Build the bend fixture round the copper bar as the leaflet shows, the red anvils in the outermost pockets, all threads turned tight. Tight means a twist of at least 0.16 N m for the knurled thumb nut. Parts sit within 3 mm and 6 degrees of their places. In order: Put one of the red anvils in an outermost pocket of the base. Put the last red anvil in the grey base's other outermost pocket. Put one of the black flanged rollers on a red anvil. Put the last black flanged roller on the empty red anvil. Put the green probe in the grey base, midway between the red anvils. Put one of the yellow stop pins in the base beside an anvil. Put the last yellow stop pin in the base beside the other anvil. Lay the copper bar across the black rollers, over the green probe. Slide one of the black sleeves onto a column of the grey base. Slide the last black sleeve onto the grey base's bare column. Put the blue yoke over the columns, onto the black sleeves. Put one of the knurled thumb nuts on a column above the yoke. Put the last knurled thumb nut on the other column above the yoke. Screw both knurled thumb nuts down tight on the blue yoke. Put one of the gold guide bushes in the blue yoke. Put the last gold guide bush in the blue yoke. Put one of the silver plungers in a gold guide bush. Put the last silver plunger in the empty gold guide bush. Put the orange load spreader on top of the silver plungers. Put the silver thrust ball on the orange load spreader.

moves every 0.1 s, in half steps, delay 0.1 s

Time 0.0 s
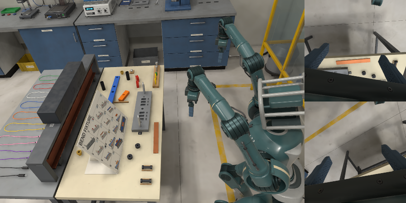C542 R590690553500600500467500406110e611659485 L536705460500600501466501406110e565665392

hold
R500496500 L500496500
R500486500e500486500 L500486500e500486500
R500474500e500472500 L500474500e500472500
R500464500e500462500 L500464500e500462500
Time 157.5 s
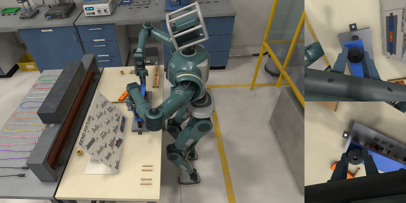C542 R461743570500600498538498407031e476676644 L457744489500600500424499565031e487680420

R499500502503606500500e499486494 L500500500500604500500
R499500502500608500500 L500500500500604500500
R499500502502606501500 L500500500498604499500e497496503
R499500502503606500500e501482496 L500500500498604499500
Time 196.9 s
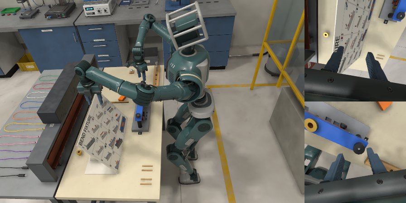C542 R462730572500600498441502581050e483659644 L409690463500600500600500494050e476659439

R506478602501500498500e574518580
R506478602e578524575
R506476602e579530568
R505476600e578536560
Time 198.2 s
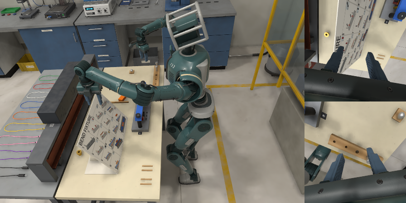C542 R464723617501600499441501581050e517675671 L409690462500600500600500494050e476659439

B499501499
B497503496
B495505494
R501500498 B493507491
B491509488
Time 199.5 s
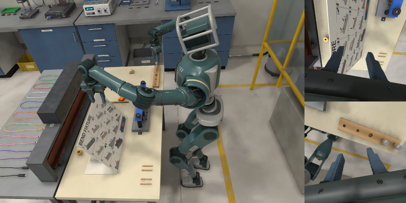C542 R491723610501600499454501589050e551675656 L414690466500600500598500480050e477659432

B474525467
B472527465
B471528463
B470530461
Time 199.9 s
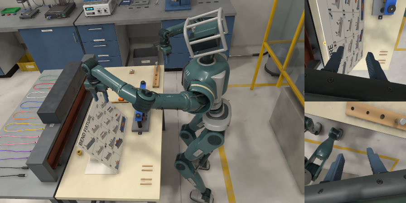C542 R511723603501600499464501593050e575675642 L418690467500600500595500469050e477659428

B469531460
B467532458
B466534456
B465535455
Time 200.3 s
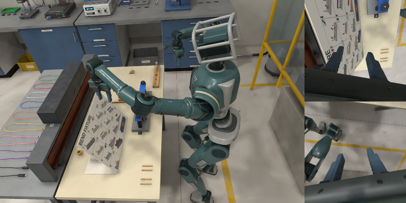C542 R532723592500600499476501597050e601675622 L423690469500600500590500457050e476659422

B464536454
B463537452
B462538451
B461540449
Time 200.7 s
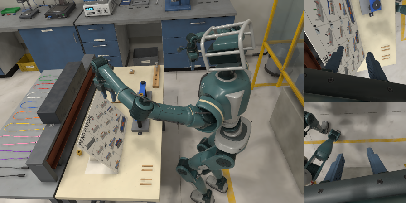C542 R555723575500600499490501600050e627675595 L429690470500600500583500444050e474659416

B460540449
B460540449
B459541448
B459541447
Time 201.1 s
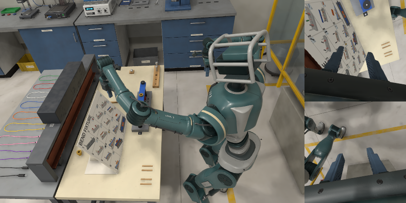C542 R576723554500600499506501600050e651675562 L435690470500600500573500432050e471659409

B459541446
B459542446
B458543446
B458543446
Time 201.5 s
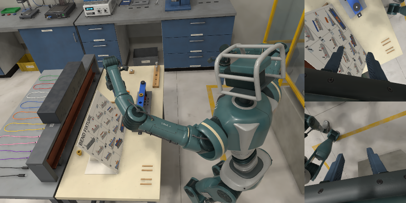C542 R595723528500600499523501597050e670675524 L442690469500600500561500421050e467659403

L498500499 B458542446
B459542446
B458542446
B459541447
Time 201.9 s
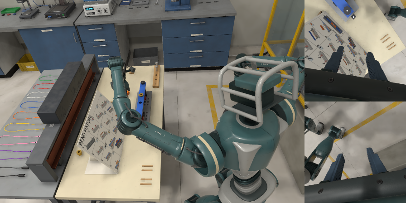C542 R609723500499600499539501592050e682675483 L448690467500600500547500412050e462659398

B459541448
B460540448
B461540449
B462539450
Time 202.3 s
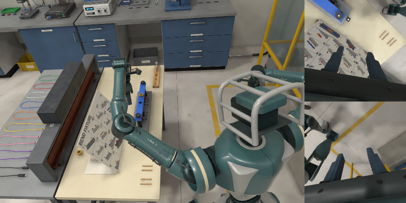C542 R618723470499600499553501585050e687675442 L454690464500600500532500405050e457659393

B462538451
B462537452
B463536453
B465535455
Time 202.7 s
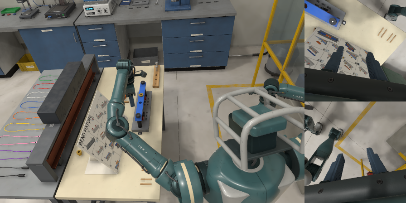C542 R622723442499600499565501576050e686675404 L458690460500600500518500402050e451659390

B467534457
B467533458
B468531459
B470529461
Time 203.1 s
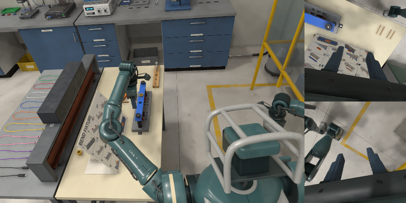C542 R621723418499600499574501567050e680675371 L462690457500600500504500400050e445659388

B472528464
B473527466
B474525467
R500500500 B476523469
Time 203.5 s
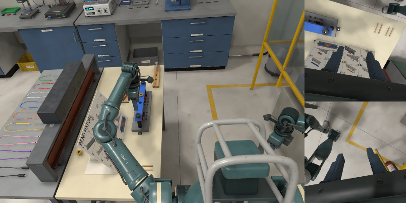C542 R619723397499600499581501558050e673675345 L464690454500600500494500400050e441659387

B478521472
B479520474
B481518476
B483516479
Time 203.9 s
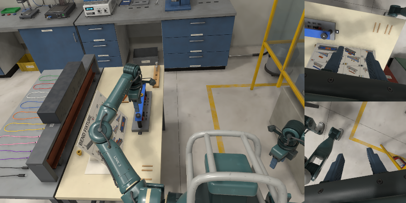C542 R616723382499600499586501551050e665675325 L466690451500600500485500401050e437659386

B485514481
B487512483
B489511486
B491509489
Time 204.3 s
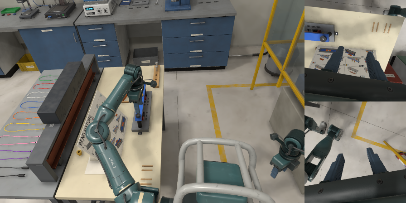C542 R613723373499600499588501547050e659675313 L468690449500600500480500402050e435659386

B493507491
B495504494
B497502497
B498502499
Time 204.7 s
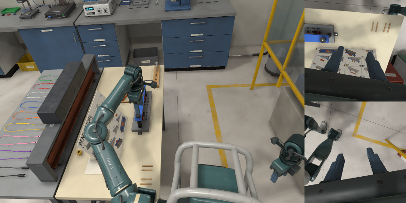C542 R612723369499600499589501545050e657675309 L468690448500600500478500402050e434659386

B498505500
B496511500
B493518500
B491524500
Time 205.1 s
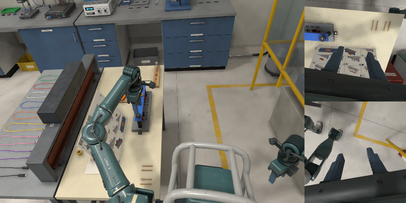C542 R607723368499600499589502545050e652675308 L464690448500600500478500402050e429659385

B489529500
B488532500
B487533500
B487533500
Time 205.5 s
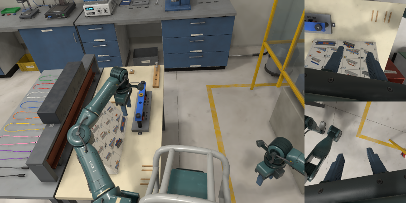C542 R593723366499600499589501545050e638675306 L449690446500600500478500402050e415659383

B488531500
B490527500
B492523501
B494517501
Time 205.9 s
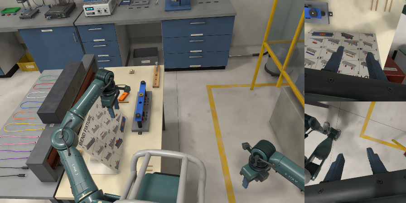C542 R579723364499600499589501545050e624675304 L435690444500600500478500402050e402659381

B496510500
hold
hold
hold
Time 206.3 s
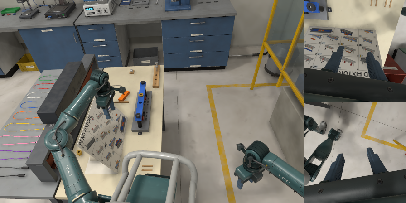C542 R577723364499600499589501545050e622675304 L433690443500600500478500402050e399659381

hold
hold
hold
hold
L486504501500496500500
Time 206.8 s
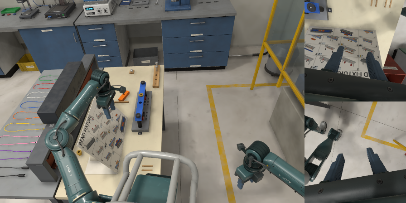C542 R577723364499600499589501545050e622675304 L433690443500600500478500402050e399659381

L466508500500492500500
L440516500500488500500
L418520502500482500500
L407524503500478500500
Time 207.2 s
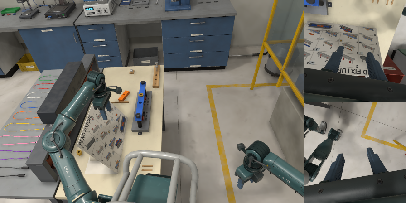C542 R577723364499600499589501545050e622675304 L423692443500600500486500401050e393662378

L402524502500478500500
L401524500500478500500
L399526502500478500500
L401526503500478500500
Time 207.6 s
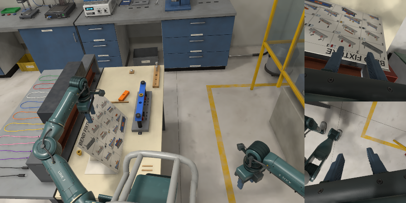C542 R577723364499600499589501545050e622675304 L401698444501600500503500400050e384667374

L401526503499478502500e483512486
L402530502500478503500e485510490
L407534503502478501500
L418552502500482500500
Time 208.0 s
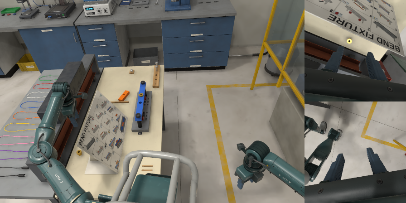C542 R577723364499600499589501545050e622675304 L380704444500600500520500402050e381670372

L431568502500484500500
L452582502502490501500
L475586502502494501500
L492578501
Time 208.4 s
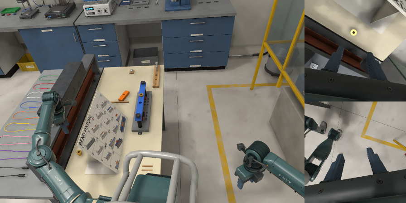C542 R577723364499600499589501545050e622675304 L366720444500600500529500404050e377677371

L500568500
L500564500
L500562500
L500562500
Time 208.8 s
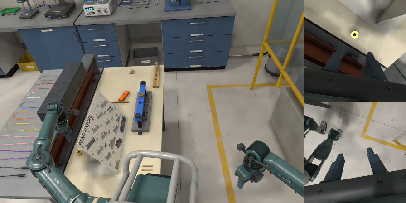C542 R577723364499600499589501545050e622675304 L366735444500600500530500405050e375683370

L502562501
L500562500
L500562500
L500564500e503514505
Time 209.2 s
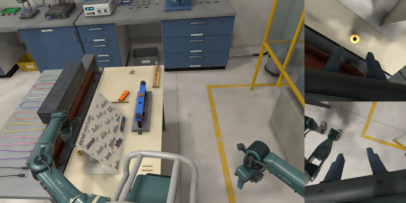C542 R577723364499600499589501545050e622675304 L366749444500600500530500405050e375687370

L500562500
L500550500
L500538500
L502520501
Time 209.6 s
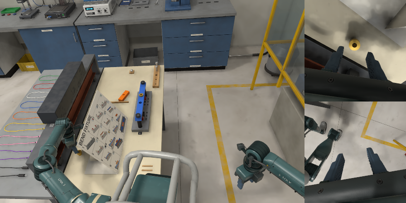C542 R577723364499600499589501545050e622675304 L366761444500600500530500405050e376690372

hold
L500498500
hold
hold
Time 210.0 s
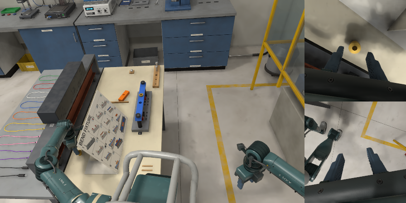C542 R577723364499600499589501545050e622675304 L366763444500600500530500405050e376691372

hold
hold
L502500501
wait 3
L500506500
L500514500
L502524501
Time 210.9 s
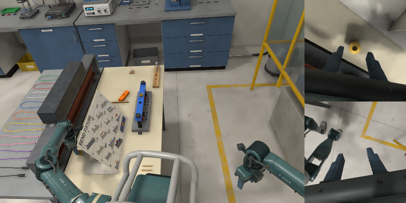C542 R577723364499600499589501545050e622675304 L366764445500600500530500405050e376691372

L502532501
L499528502
L499518502
hold
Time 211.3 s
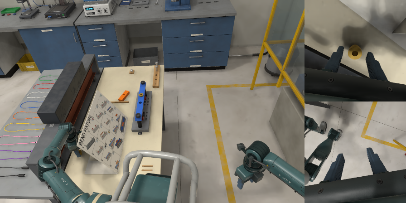C542 R577723364499600499589501545050e622675304 L366770445500600500530500405050e378694373

hold
L500500500500500500460
L500500500500500500460
L500500500500500500460
L500500500500500500460
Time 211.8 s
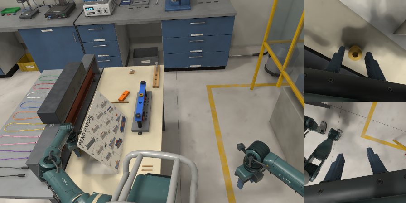C542 R577723364499600499589501545050e622675304 L366770445500600500530500405036e378694374

hold
hold
L500498500
L500484500
L500464500
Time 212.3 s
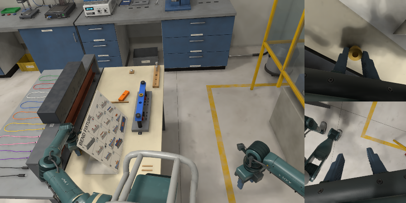C542 R577723364499600499589501545050e622675304 L366770445500600500530500405029e378693373

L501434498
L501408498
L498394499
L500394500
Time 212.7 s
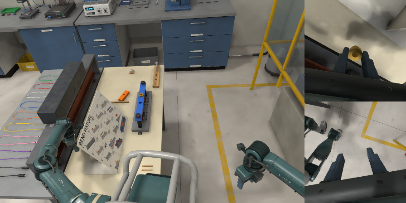C542 R577723364499600499589501545050e622675304 L366753445500600501530501405029e375687370

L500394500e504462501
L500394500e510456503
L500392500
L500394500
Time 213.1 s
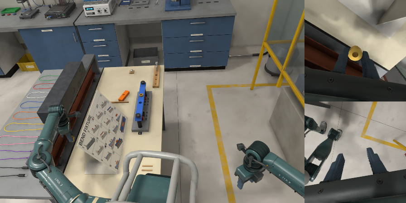C542 R577723364499600499589501545050e622675304 L366730445500600501530501405028e377678370

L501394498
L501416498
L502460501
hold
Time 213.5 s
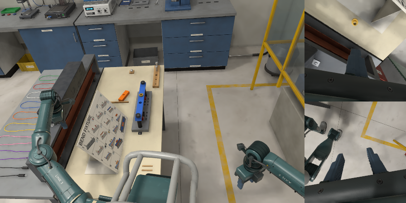C542 R577723364499600499589501545050e622675304 L366710445500600501530501405000e381672373

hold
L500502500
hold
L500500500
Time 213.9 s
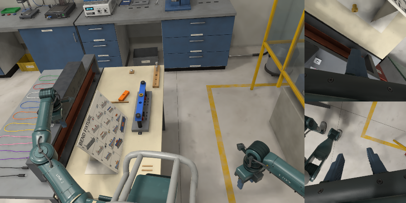C542 R577723364499600499589501545050e622675304 L366710445500600500530500405000e381672373

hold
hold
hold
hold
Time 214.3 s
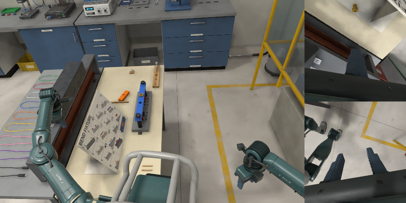C542 R577723364499600499589501545050e622675304 L366710445500600500530500405000e381672373

hold
L500500500500544500540
L500500500500588500540
L500500500500602500540
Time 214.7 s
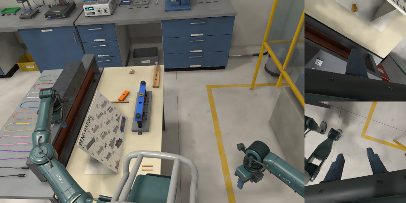C542 R577723364499600499589501545050e622675304 L366710445500600500508500400004e381672373

L500500500500598500540
L500500500500580500533
L500500500500556500500
L500500500500528500500
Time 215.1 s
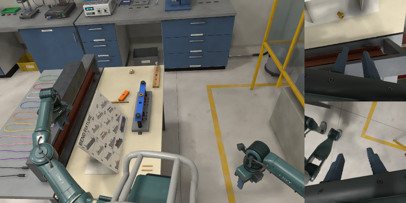C542 R577723364499600499589501545050e622675304 L366710445500600500445500416040e381673373

hold
hold
L503506500501492496496
L506512502502484491500
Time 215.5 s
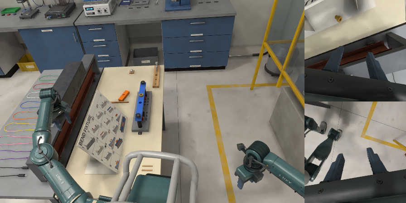C542 R577723364499600499589501545050e622675304 L366710445500600500440500420050e381673373

L509518502502478488500
L513522503503474487500
L515522504503472487500
L513522503502470486500
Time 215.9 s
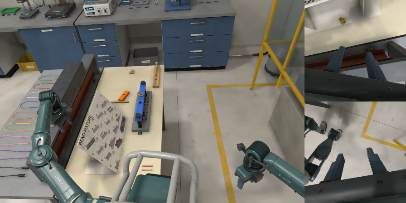C542 R577723364499600499589501545050e622675304 L369714445509600503455507411046e379676372

L513524503500470484500
L513524503499470486500
L513524503500470487500
L513524503500472487500
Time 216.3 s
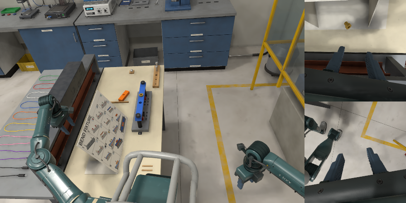C542 R577723364499600499589501545050e622675304 L372720446518598506478510403046e376679370

L513524503499472486500
L513524506497470487500
L513524506496470486500
L512524505496470486500e494506492
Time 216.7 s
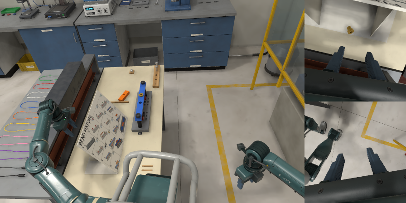C542 R577723364499600499589501545050e622675304 L375725447526596510501510401046e374682368

L512524505497472487500
L515524504496472489500
L513524503495470488500
L512524505495470488500
